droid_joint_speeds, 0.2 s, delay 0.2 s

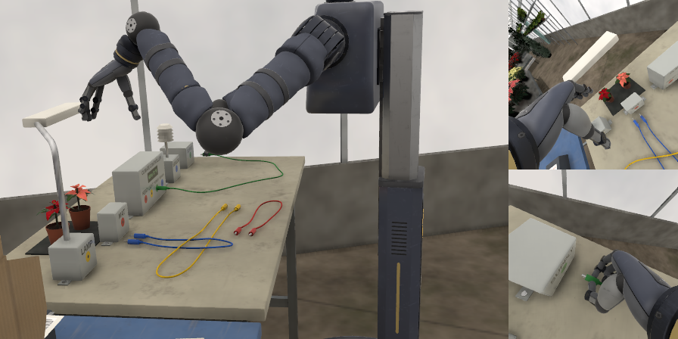R joints 60 49 -88 71 40 -63 131, 616 -431 30, 30 18 -94, 14 -98 -14, 2, tips 19 34 106, 19 57 108, 6 45 62, -10 43 55, -22 42 51. L joints 40 52 -11 113 52 -99 25, 528 352 337, 0 0 -100, -100 0 0, 96, tips 15 12 123, 21 -106 124, 4 -106 125, -13 -107 122, -28 -104 102. Torso joints 777. Base. Camera -195 1575 571, 29 -92 -27, -96 -29 -4

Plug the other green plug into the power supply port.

[0.04, -0.24, 0.03, -0.38, 0.03, 0.03, -0.14, 0.99, 0.000, 0.000, 0.000, 0.000, 0.000, 0.000, 0.000, 0.000, 0.000, 0.000, 0.000, 0.000, 0.000, 0.000, 0.000, 0.00, 0.00, 0.00, 0.00, 0.00, 0.00, 0.00, 0.00, 0.000, 0.000, 0.000, 0.000, 0.000, 0.000, 0.000, 0.000, 0.000, 0.000, 0.000, 0.000, 0.000, 0.000, 0.000, 0.000, 0.000, 0.000, 0.00]
